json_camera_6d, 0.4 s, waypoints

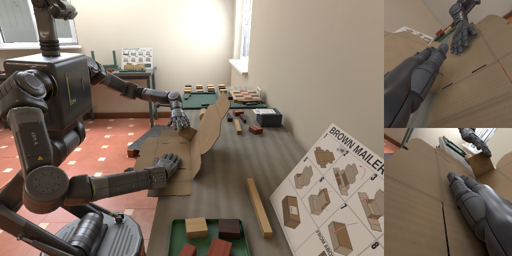R -116 206 997, 0 65 76, 17 -75 64, 30, tips 55 104 75, 27 144 97, 4 153 102, -18 145 98, -40 123 85. L -75 31 1218, 9 99 -5, -14 6 99, 29, tips 56 -104 74, 27 -144 96, 4 -153 102, -18 -145 97, -40 -123 85. Base. Camera 1304, -2 -92 -39
{"right": {"position": [-0.116, 0.206, 0.997], "rotation": [-0.986, -0.128, 0.109, 0.168, -0.749, 0.641], "gripper": 0.030, "thumb": [0.055, 0.104, 0.075], "index": [0.027, 0.144, 0.097], "middle": [0.004, 0.153, 0.102], "ring": [-0.018, 0.145, 0.098], "little": [-0.040, 0.123, 0.085]}, "left": {"position": [-0.075, 0.031, 1.218], "rotation": [-0.987, 0.083, -0.141, -0.136, 0.062, 0.989], "gripper": 0.029, "thumb": [0.056, -0.104, 0.074], "index": [0.027, -0.144, 0.096], "middle": [0.004, -0.153, 0.102], "ring": [-0.018, -0.145, 0.097], "little": [-0.040, -0.123, 0.085]}, "base": [0.000, 0.000, 0.000]}

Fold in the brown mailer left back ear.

{"right": {"position": [-0.119, 0.214, 0.998], "rotation": [-0.983, -0.154, 0.102, 0.182, -0.720, 0.670], "gripper": 0.030, "thumb": [0.055, 0.104, 0.075], "index": [0.027, 0.143, 0.096], "middle": [0.004, 0.152, 0.103], "ring": [-0.019, 0.137, 0.106], "little": [-0.039, 0.118, 0.091]}, "left": {"position": [-0.099, 0.042, 1.220], "rotation": [-0.987, 0.079, -0.141, -0.136, 0.063, 0.989], "gripper": 0.029, "thumb": [0.056, -0.104, 0.074], "index": [0.027, -0.143, 0.096], "middle": [0.005, -0.153, 0.102], "ring": [-0.017, -0.144, 0.097], "little": [-0.039, -0.123, 0.085]}, "base": [0.000, 0.000, 0.000]}
